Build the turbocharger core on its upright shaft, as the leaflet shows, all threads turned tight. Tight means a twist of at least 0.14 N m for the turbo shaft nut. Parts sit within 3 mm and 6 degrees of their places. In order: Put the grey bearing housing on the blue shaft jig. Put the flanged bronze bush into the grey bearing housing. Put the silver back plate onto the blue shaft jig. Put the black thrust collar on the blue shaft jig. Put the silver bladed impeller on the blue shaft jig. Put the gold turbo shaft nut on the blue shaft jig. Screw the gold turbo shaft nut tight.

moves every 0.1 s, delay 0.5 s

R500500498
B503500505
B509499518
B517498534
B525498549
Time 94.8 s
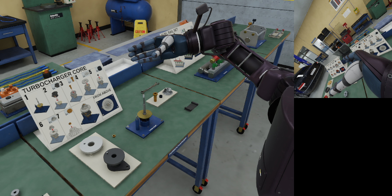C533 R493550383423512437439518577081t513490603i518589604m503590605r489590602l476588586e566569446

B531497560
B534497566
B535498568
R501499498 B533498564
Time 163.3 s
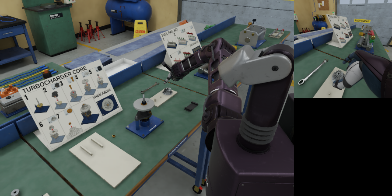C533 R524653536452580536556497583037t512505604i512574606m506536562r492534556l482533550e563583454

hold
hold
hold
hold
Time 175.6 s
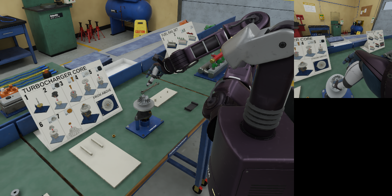C533 R495612465439579501496497600038t512505604i512574605m505536562r492534556l482533550e584552435

hold
Ri500503499
hold
hold
hold
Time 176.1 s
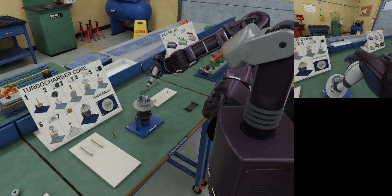C533 R495612465439579501496497600056t513492604i513586605m505536562r492534556l482533550e584552435

hold
R491502496500497497500t500509500i500492500
R481504492500494495500t500514496i500488496
R469508489500491492500t500516490i500488494
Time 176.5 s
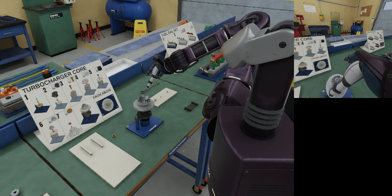C533 R495612465439579501496497600061t513489603i513589604m505536562r492534556l482533550e584552435

R462513487501489490500t500513487i500488487
R459518486501487488500t500511490i500490490
R460522486502486488500t500511495i500490493
R463526486503486489500t501510498i501490498
R466530487504486489500t501505500i501495500
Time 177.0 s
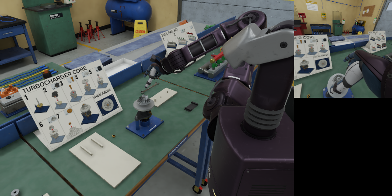C533 R490613463443582497490497599045t513500602i513578603m505536562r492534556l482533550e577551439

R469534488504486489500i500495500e458523514
R472537489504486489500i500497500e459524511
R474542490505486489500e459525508
R477545491506486490500t500502499i500499500e458522502
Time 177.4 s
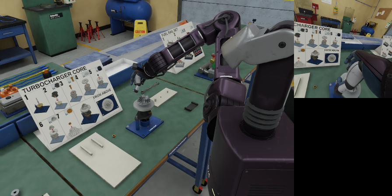C533 R474622458460591490471498596024t513514591i513565591m505536562r492534556l482533550e557556447

R481548492507486491500i501497499r500500499e457518497
R484548492507486492500t500502500i500500501r500500499
R488544493506488493500t500502499i500497499
R491539495505490494500t500501500i500501500r500500501
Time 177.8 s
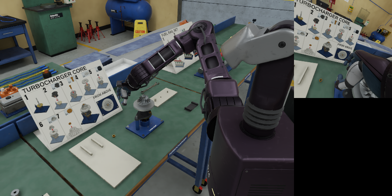C533 R461637453479597489452500588017t514518591i514559591m505536562r492534556l482533550e539565452

R494528496503493496500i500501500r500500501
R497517497502496498500
R500507498501498500500
hold
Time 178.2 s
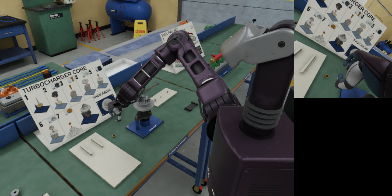C533 R454658450495600495436500577014t514520590i514557592m505536562r492534555l482533550e520572449

hold
hold
hold
hold
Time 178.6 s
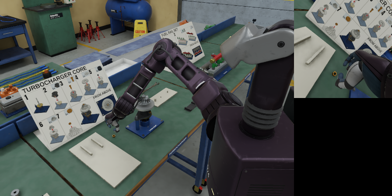C533 R452669449501600499429501571014t514521590i514558592m505536562r492534556l482533550e513576447

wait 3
R501499500
hold
R501499499
hold
hold
R501508499
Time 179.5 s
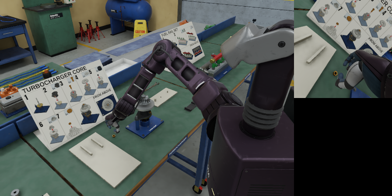C533 R452669449500600499429501571014t514521590i514558592m505536562r492534556l482533550e514576447

R501517500501499500500
R501520500
R500518499
R501515499
R501511499
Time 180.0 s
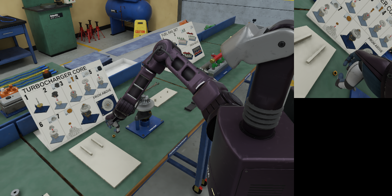C533 R452669449500600499429500571014t514521590i514558592m505536562r492534556l482533550e514577447

hold
hold
hold
Rt500505500i500496500
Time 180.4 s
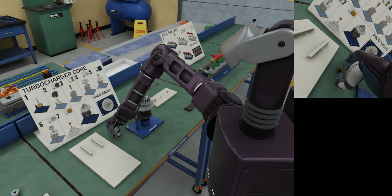C533 R453678450501600500429500570014t514521590i514558592m505536562r492534556l482533550e510582447

hold
Ri500496500
Ri500496501
Ri500496501
Rt500501500i500496501
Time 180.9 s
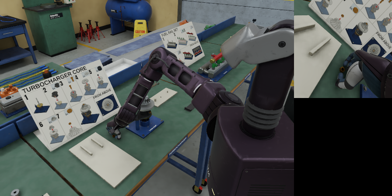C533 R453679450500600500429500570014t514521590i514558591m505536562r492534556l482533550e510583447

Rt500502500i500496500
Rt500503500i500495500
Ri500497500
Rt500500499i500499499r500500499
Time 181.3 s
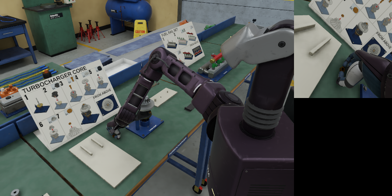C533 R453680450500600500429500570006t514526590i515554591m505536562r492534556l482533550e510583447

Rt501502498i501497498m500500498r500500498l500500498
Rm501500497r500500497l501500498
Rt501504499i501496499
R500500499m500500497r500500498l501500498
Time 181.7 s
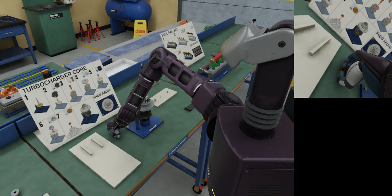C533 R453679450500600500429500570003t514527591i515550591m505536562r492534556l482533550e510583447

Rm500500497r500500498
Rr500500498l500500498
Rm500500497r500500498l500500498
R500500499
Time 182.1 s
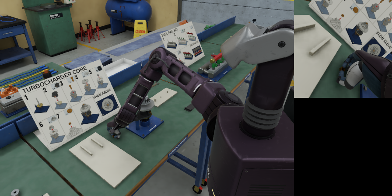C533 R453680450500600500429500570003t515527590i516549591m505536560r492534553l482533548e510583447

R500495499t500503499m500501499r500501498l500501499
R500490499i500498500
R501483499500498500500t500502499
R501478499500496500500m500500501r500501500
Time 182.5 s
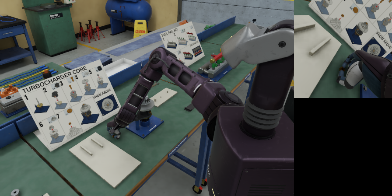C533 R453680450500600500429500570003t515527590i516549591m505536556r492533551l482533546e510583447

R502468500500491500500
R504460501500487500500
R507457502500484500500m500500501r500500501l500500501
R509459503500482499500
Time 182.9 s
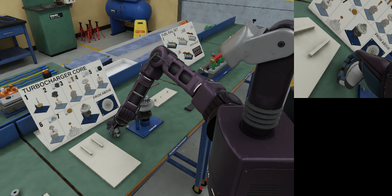C533 R453676450500600500428500569004t515527590i516550592m505537555r492534549l482534545e512581447

R510461504500481499500
R512464505500481500500
R513469507500482500500
R514472508501482500500
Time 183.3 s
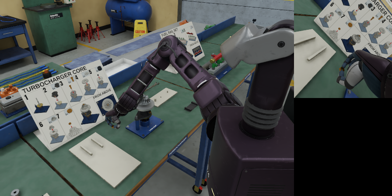C533 R454661450500600500417500556004t515527590i515550592m505537556r492535550l482534545e522570449

R515475508501481500500
R517478508500481499500
R519481509500481499500
R520483509500482499500
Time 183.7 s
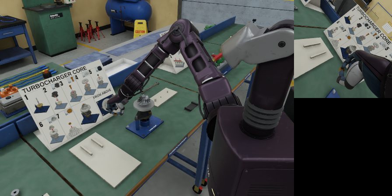C533 R459646453500600500405500530004t515527590i515550592m505537557r492535550l482534546e529554444

R521487510499482499500
R522489510499481500500
R524492511500481500500
R525494512500481500500
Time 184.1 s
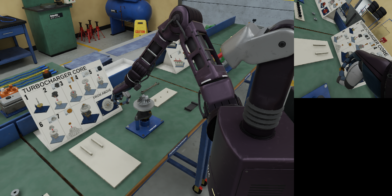C533 R466636457500600501400500502004t515527590i515550592m505537557r492535550l482534546e527543434

R526497513500482499500
R527500513500483499500
R522502511500486500500
R516503508500490500500
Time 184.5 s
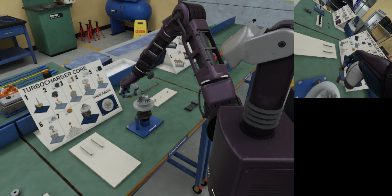C533 R476631462499600501403500475004t515527590i515550592m505537557r492535550l482534546e531542434

R508502503500495499500
R502500500
hold
hold
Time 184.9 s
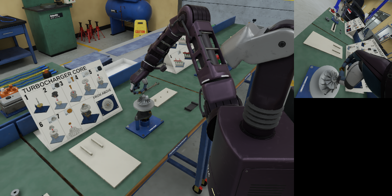C533 R486630468499600500412500452004t515527590i515550592m505537557r492535550l482534546e535545439

R500500499
hold
hold
hold
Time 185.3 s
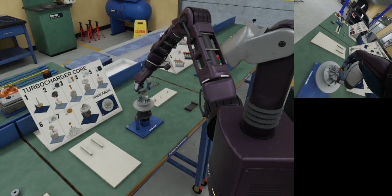C533 R489631469500600500415500448004t515527590i515550592m505537557r492535550l482534546e535546440

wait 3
Rt500501500i500497498
R499500498
hold
R500499499
R500499499
R500502499
R500505498
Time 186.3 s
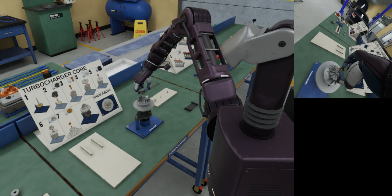C533 R489631469500600500415500448004t515527590i515549591m505537557r492535550l482534546e535546440

R500506499
R500505499
R500505499
R500504498
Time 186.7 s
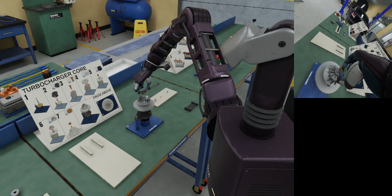C533 R488632469500600500415500448004t515527591i515549591m505537557r492535550l482534546e535547440

R500502499
hold
Rt500503499
hold
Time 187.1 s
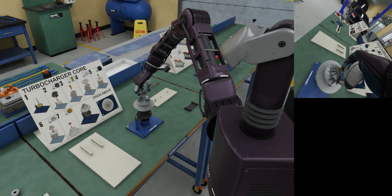C533 R488634469500600500415500448004t514527591i515549591m505537557r492535550l482534546e535548441

Rt500502499i500499499
R500500498t500501500i500499500
Rt500499500i500501500
Rt500496500i500503500
R500500499t500494501i499505500
Rt500496500
Rt500499500i499504500m500500502r500500502l500500501
Rm500500504
Rm500500504l500500501
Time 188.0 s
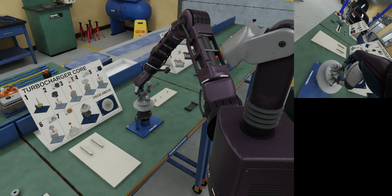C533 R488635469500600500415500448005t514526591i515549591m505537557r492535550l482534546e535548441

Rt500501500i500501501m500500503r500500502l500500501
Rm500500502l500500501
Rl500500501
Rr500499502l501499503
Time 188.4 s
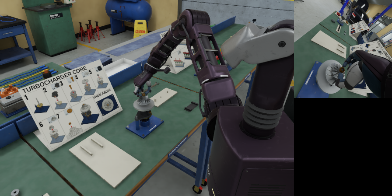C533 R488635469500600500415500448012t514521591i515555591m505537558r492535551l482534546e535548441

R500499499
R501498499500498500500l500500501
R502496500500496500500l500500501
hold
R501499499
hold
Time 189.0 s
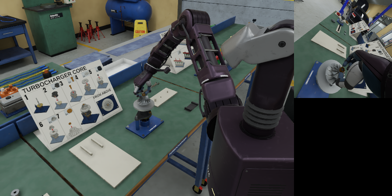C533 R488635469500600500415500448012t514522591i515556592m505537562r492534555l482533550e535548441

hold
hold
Rt500505500i500495500
hold
